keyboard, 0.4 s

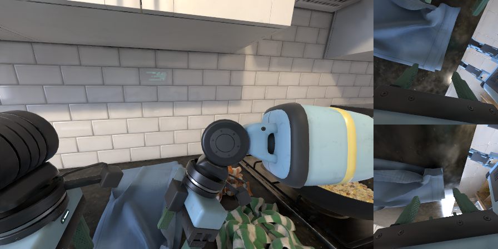R -31 268 180, -44 88 -17, 34 -1 -94, 77. L -163 265 134, 13 99 5, 33 0 -94, 78. Base. Head 0 15. Camera 1285, 0 26 97, 100 0 0

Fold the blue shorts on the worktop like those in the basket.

R> a4 f17 s3 i1 L> f18 w1 i1
